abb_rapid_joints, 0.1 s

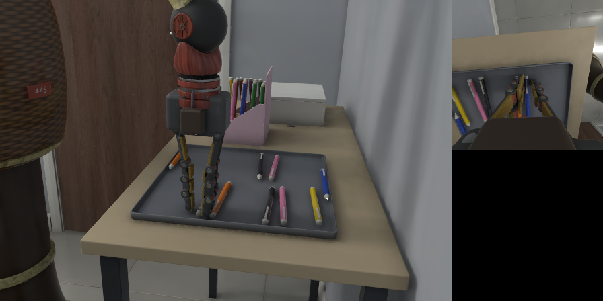R joints 8 50 26 84 1 19 70, 607 -78 29, 0 0 -100, -98 -20 0, 17. Torso joints 421. Base. Camera 893 -656 347, -36 87 -34, 92 39 2
MoveAbsJ [7.9,50.3,26.1,84.1,0.9,19.2,69.7], vmax, fine, tool0;
g_MoveTo 17.4;
Set_torso [420.5];
Set_base [0.0,0.0,0.0];

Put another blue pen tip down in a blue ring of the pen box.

MoveAbsJ [8.0,50.0,26.4,84.6,0.8,18.8,69.6], vmax, fine, tool0;
Set_base [-0.2,0.1,0.0];
